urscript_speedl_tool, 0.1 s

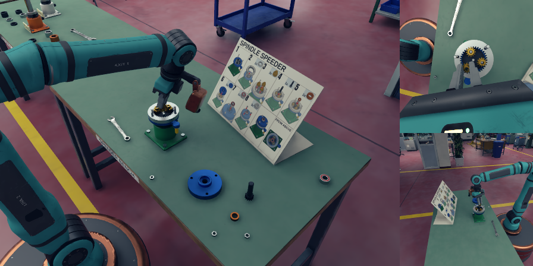R -131 617 854, -30 95 12, 39 1 92, 15. Camera 789, 0 66 75, 100 1 0

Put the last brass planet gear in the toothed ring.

speedl(in_tool([0.000, 0.000, 0.000, 0.00, 0.00, 0.00]), a=5)
rq_move(232)
